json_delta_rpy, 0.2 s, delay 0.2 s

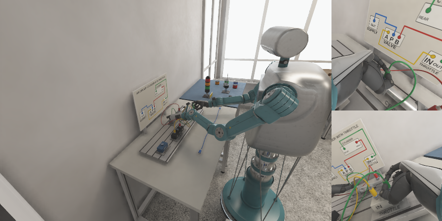R 569 -147 933, 48 81 -33, 88 -47 12, 2, tips 19 34 106, 22 56 107, 7 45 63. L 683 33 933, 67 -57 -47, -64 -77 1, 3, tips 18 -34 107, 18 -58 108, 7 -45 62. Base. Camera 140 937 1589, 48 -73 -49, -86 -50 -9

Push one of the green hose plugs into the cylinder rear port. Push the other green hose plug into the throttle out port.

{"right": {"position": {"x": 0.0, "y": 0.1, "z": -4.1}, "rotation": {"roll": -0.7, "pitch": -1.8, "yaw": 0.0}, "grip": 0.00}, "left": {"position": {"x": -0.4, "y": 0.1, "z": -4.1}, "rotation": {"roll": 1.0, "pitch": -0.6, "yaw": 0.0}, "grip": 0.00}}
